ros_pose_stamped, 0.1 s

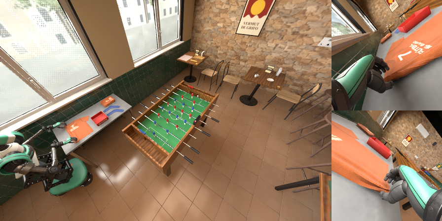R 439 -22 31, 41 -1 -91, 91 1 41, 35, tips 15 22 124, 21 71 125, 4 72 125, -13 72 121, -27 74 109. L 431 388 32, 40 0 -92, -92 0 -40, 35, tips 15 -22 124, 21 -72 125, 4 -72 126, -12 -72 122, -28 -74 109. Base. Camera 780 -1571 1436, 48 47 -74, 65 -76 -6
right_pose: {position: {x: 0.4388, y: -0.0217, z: 0.0314}, orientation: {x: 0.690, y: 0.693, z: 0.144, w: 0.149}}
right_gripper: {position: 0.0348}
right_thumb: {thumb_x: 0.0149, thumb_y: 0.0217, thumb_z: 0.1242}
right_index: {index_x: 0.0210, index_y: 0.0713, index_z: 0.1254}
right_middle: {middle_x: 0.0039, middle_y: 0.0717, middle_z: 0.1248}
right_ring: {ring_x: -0.0130, ring_y: 0.0718, ring_z: 0.1212}
right_little: {little_x: -0.0272, little_y: 0.0736, little_z: 0.1090}
left_pose: {position: {x: 0.4308, y: 0.3878, z: 0.0318}, orientation: {x: -0.692, y: 0.692, z: -0.146, w: 0.144}}
left_gripper: {position: 0.0349}
left_thumb: {thumb_x: 0.0150, thumb_y: -0.0217, thumb_z: 0.1243}
left_index: {index_x: 0.0208, index_y: -0.0716, index_z: 0.1252}
left_middle: {middle_x: 0.0042, middle_y: -0.0717, middle_z: 0.1256}
left_ring: {ring_x: -0.0123, ring_y: -0.0718, ring_z: 0.1218}
left_little: {little_x: -0.0278, little_y: -0.0738, little_z: 0.1091}
base: {forward: 0.0000, left: 0.0000, turn_left: 0.000}

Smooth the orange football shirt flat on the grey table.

right_pose: {position: {x: 0.4356, y: -0.0211, z: 0.0333}, orientation: {x: 0.691, y: 0.693, z: 0.142, w: 0.147}}
right_gripper: {position: 0.0349}
right_thumb: {thumb_x: 0.0151, thumb_y: 0.0211, thumb_z: 0.1239}
right_index: {index_x: 0.0209, index_y: 0.0710, index_z: 0.1255}
right_middle: {middle_x: 0.0039, middle_y: 0.0718, middle_z: 0.1246}
right_little: {little_x: -0.0271, little_y: 0.0737, little_z: 0.1090}
left_pose: {position: {x: 0.4273, y: 0.3879, z: 0.0341}, orientation: {x: -0.693, y: 0.692, z: -0.144, w: 0.142}}
left_thumb: {thumb_x: 0.0149, thumb_y: -0.0210, thumb_z: 0.1243}
left_index: {index_x: 0.0208, index_y: -0.0715, index_z: 0.1252}
left_middle: {middle_x: 0.0042, middle_y: -0.0712, middle_z: 0.1256}
left_ring: {ring_x: -0.0129, ring_y: -0.0718, ring_z: 0.1217}
left_little: {little_x: -0.0278, little_y: -0.0739, little_z: 0.1090}
base: {forward: 0.0001, left: 0.0001, turn_left: 0.000}
